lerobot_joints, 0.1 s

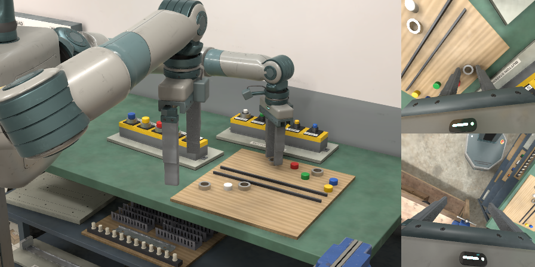R joints 113 39 -87 115 -66 98 -102, 495 -165 311, 0 0 -100, 0 100 0, 128. L joints 53 66 -52 95 76 -95 57, 565 512 31, 0 -1 -100, -54 84 0, 48. Torso joints 708. Base. Camera 807 -1221 820, -24 89 -38, 97 25 0
{"right_j1.pos": 113.3, "right_j2.pos": 39.3, "right_j3.pos": -87.4, "right_j4.pos": 115.4, "right_j5.pos": -66.2, "right_j6.pos": 97.6, "right_j7.pos": -101.8, "right_grip.pos": 100, "left_j1.pos": 53.1, "left_j2.pos": 65.9, "left_j3.pos": -51.7, "left_j4.pos": 95.4, "left_j5.pos": 76.3, "left_j6.pos": -94.7, "left_j7.pos": 56.6, "left_grip.pos": 37, "t1.pos": 708.4, "forward.pos": 0.0, "left.pos": 0.0, "turn_left.pos": 0.0}

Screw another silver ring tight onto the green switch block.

{"right_j1.pos": 113.3, "right_j2.pos": 39.3, "right_j3.pos": -87.4, "right_j4.pos": 115.4, "right_j5.pos": -66.2, "right_j6.pos": 97.6, "right_j7.pos": -101.8, "right_grip.pos": 100, "left_j1.pos": 52.4, "left_j2.pos": 65.8, "left_j3.pos": -51.9, "left_j4.pos": 95.3, "left_j5.pos": 76.0, "left_j6.pos": -94.0, "left_j7.pos": 56.6, "left_grip.pos": 37, "t1.pos": 708.4, "forward.pos": 0.0, "left.pos": -0.1, "turn_left.pos": 0.0}
